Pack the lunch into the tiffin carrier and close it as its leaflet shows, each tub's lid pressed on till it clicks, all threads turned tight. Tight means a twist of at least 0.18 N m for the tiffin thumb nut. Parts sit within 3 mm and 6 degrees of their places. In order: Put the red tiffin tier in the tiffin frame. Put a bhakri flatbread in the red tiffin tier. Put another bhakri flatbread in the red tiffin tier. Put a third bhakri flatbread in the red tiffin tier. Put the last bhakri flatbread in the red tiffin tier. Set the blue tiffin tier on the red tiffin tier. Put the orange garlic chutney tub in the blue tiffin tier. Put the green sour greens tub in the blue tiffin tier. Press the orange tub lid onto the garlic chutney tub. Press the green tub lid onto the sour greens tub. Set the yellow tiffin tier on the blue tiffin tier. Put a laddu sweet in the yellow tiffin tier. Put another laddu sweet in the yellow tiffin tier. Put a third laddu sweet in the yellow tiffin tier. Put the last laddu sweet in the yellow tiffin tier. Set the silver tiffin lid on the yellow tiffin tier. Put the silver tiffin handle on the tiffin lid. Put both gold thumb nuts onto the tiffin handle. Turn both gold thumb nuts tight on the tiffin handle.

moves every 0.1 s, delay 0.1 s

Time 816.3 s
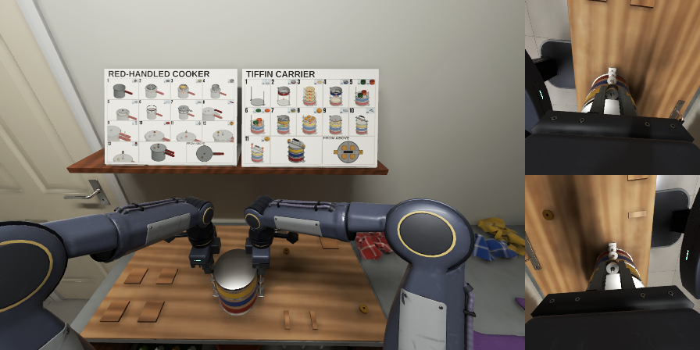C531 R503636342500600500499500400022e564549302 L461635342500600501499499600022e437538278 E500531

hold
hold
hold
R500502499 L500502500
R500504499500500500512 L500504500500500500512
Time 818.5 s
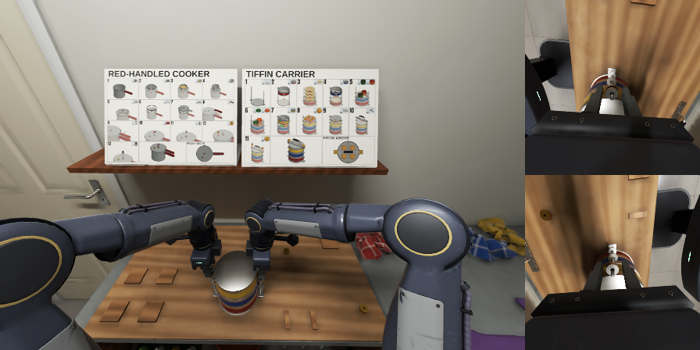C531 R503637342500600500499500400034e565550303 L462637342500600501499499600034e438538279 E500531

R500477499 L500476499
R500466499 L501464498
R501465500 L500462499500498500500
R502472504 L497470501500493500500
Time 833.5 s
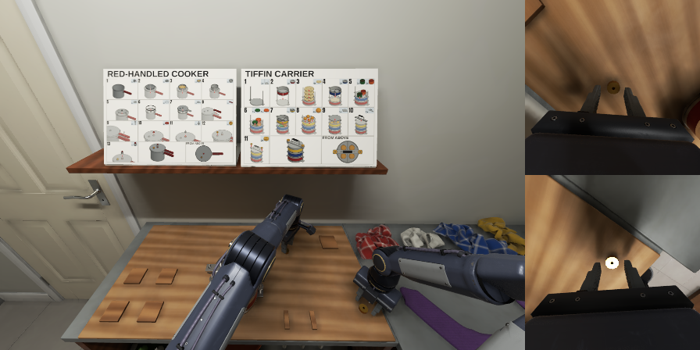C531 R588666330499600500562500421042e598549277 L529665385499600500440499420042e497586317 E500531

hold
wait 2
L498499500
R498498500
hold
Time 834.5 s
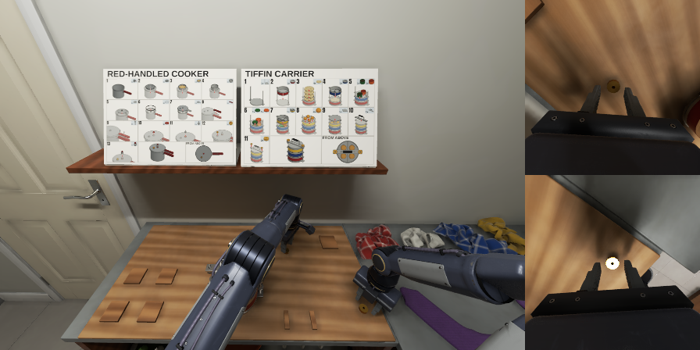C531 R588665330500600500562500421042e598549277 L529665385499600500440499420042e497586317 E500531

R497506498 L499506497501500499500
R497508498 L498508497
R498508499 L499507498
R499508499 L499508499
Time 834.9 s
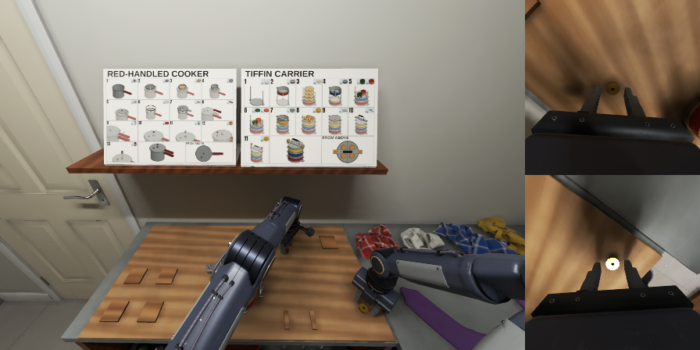C531 R587668330500600500562500421042e599550280 L528668385500600500440500420042e497586316 E500531

R499509499 L499509499
R499508499 L499508499
L499504499
hold
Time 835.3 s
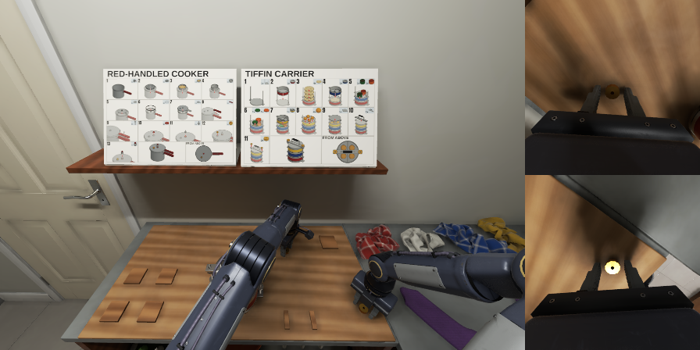C531 R587672330500600500562500421042e599552282 L529671385500600500440500420042e497587317 E500531

hold
R499499499500500500460 L499499499500500500460
R499499499500500500460 L499499499500500500460
R499499499500500500460 L499499499500500500460
R499499499500500500465 L499499499500500500465
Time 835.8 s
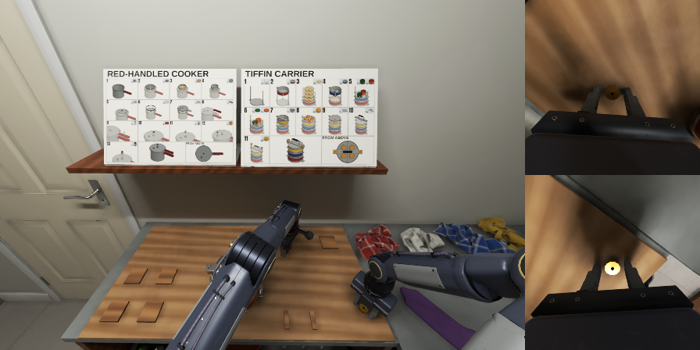C531 R587672330500600500562500421028e599552282 L528671385500600500440500420028e497588317 E500531

hold
hold
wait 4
L499489499500499500500
L498478498500497500500
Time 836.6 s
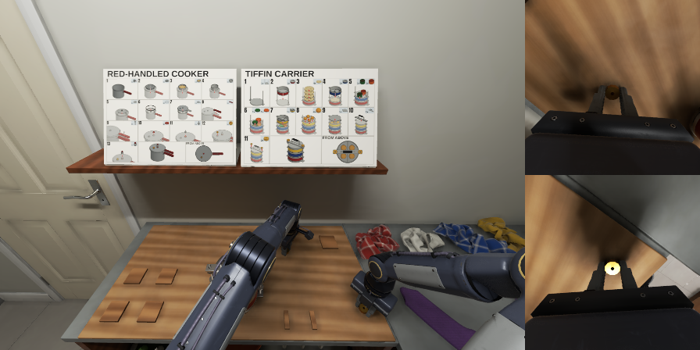C531 R587672330499600500562500421026e599552282 L528671385500600500440500420026e497587317 E500531

L495473494500491500500
R499497499 L489476490500485500500
R499488499501499499500 L482477484500481500500
R497478500501497499500 L477478480500481500500e496465480
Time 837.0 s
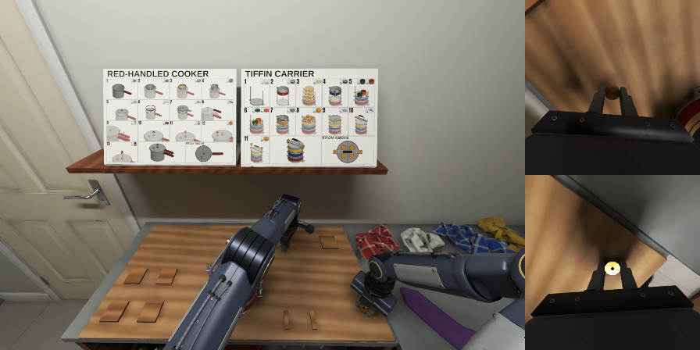C531 R587671329499600500562500421026e599551280 L526661382500600500453500412026e495577312 E500531

R485471501500491500500 L472476476500481500500e494463477
R472469504500486500500 L471476477500481500500e492466477
R460469505500484500500 L470477479500481500500
R453471506500484500500 L470477482500481500500
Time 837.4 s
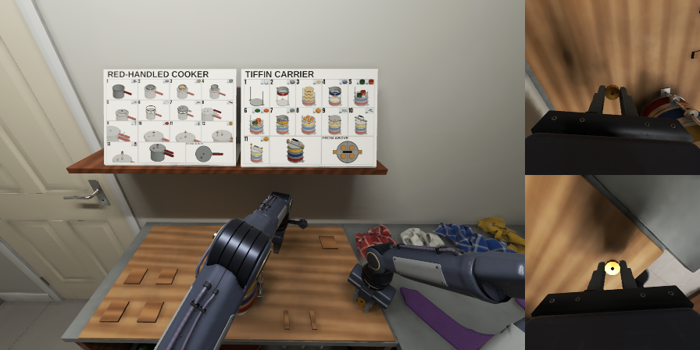C531 R579659331500600500573500431026e594546276 L515652373500600501480501402026e492562302 E500531

R451472506500485500500e493498504 L471476484500481500500
R449471507500485500500 L472475485500480500500
R451471506500485501500 L472474486499481501500
R450470507500484501500 L472472486499481501500
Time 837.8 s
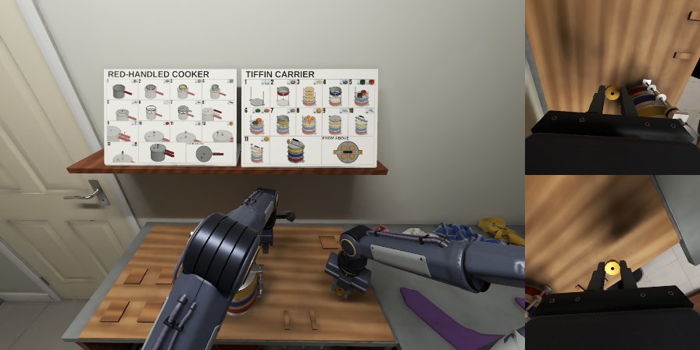C531 R559648334500600500586500449026e591545278 L503642367501600501508501400026e487552294 E500531

R450470507500483500500 L471471485500480500500
R450472506500483500500 L471471484500481500500
R448473506500483500500 L469471483500481500500
R449475507500484500500 L470472482500481500500
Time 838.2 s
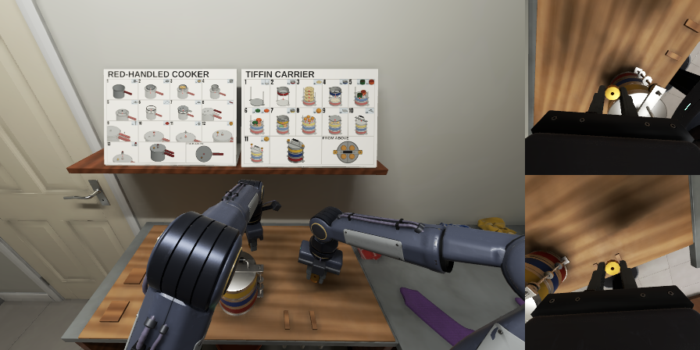C531 R538635336500600500596500472026e586546285 L491630361500600501536500407026e481544286 E500531

R449475507500484500500 L468474480500480500500
R449475507500484500500 L466477479500480501500
R448475506500484501500 L464482477499481501500
R450476506500484501500 L464487476499481500500
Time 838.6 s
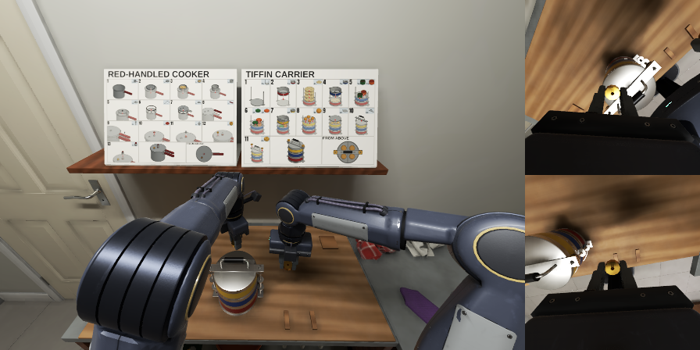C531 R517625340500600500600500495026e577549297 L478620352500600501561501421026e474538275 E500531

R461484505500484500500 L466493478500481500500
R473495503501485500500 L470497481500481500500
R486508501501490500500 L479501486500482501500
R495517500 L486506490500483501500
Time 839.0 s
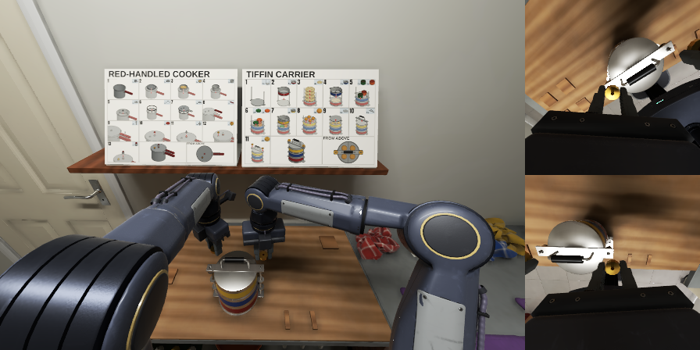C531 R502620341500600500599500517026e570552304 L464618344500600501581500441026e469535268 E500531

R501513499 L494514494500490501500
R501505499 L498519498
L500513499500500500500
hold
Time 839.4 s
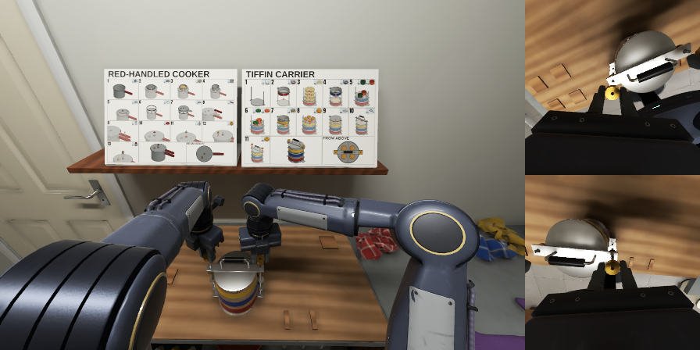C531 R502625341500600500598500519026e569552305 L462624342499600500587501451026e471536270 E500531

hold
L501499499
hold
hold
R501500499 L501499499
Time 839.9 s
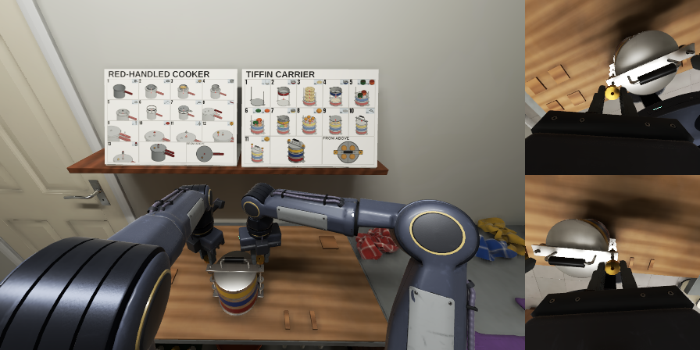C531 R502625342500600500598500519026e569552305 L462624342500600500587501451026e471536270 E500531

R502500499
L501499499
L501500499
hold
